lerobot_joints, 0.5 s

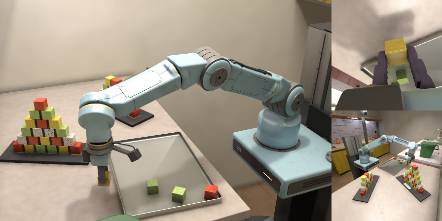R joints -17 58 -12 48 -16 89 4, 730 151 944, 1 0 -100, -37 -93 0, 30. Torso joints 490. Base. Camera 865 959 1543, -32 -83 -45, -93 36 0
{"j1.pos": -17.2, "j2.pos": 58.0, "j3.pos": -12.2, "j4.pos": 48.0, "j5.pos": -15.5, "j6.pos": 88.5, "j7.pos": 3.8, "grip.pos": 42, "t1.pos": 490.0, "forward.pos": 0.0, "left.pos": 0.0, "turn_left.pos": 0.0}

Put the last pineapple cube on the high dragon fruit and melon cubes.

{"j1.pos": -11.0, "j2.pos": 46.2, "j3.pos": -14.1, "j4.pos": 66.5, "j5.pos": -12.1, "j6.pos": 80.9, "j7.pos": 5.5, "grip.pos": 41, "t1.pos": 490.0, "forward.pos": 0.0, "left.pos": 0.0, "turn_left.pos": 0.0}
